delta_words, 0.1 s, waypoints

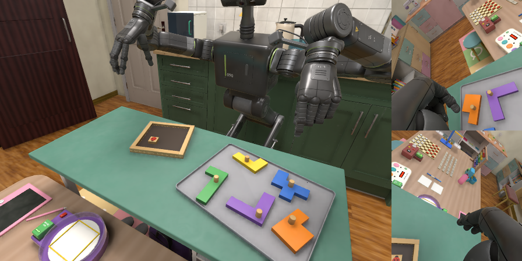R -191 177 668, 0 100 0, -63 0 -77, 96, tips 15 -12 123, 21 106 124, 4 106 125, -13 107 122, -28 104 102. L 235 243 405, 0 100 0, 34 0 94, 20, tips 15 -22 124, 16 -72 125, 6 -43 74, -10 -40 66, -22 -39 60. Camera 460, 0 53 85, 100 0 0

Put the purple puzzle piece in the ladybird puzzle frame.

R right 0 tipaway 0 L left 22 down 34 near 24 ccw 5 close 5t500501500i500502500m500500501r500500501l501500500
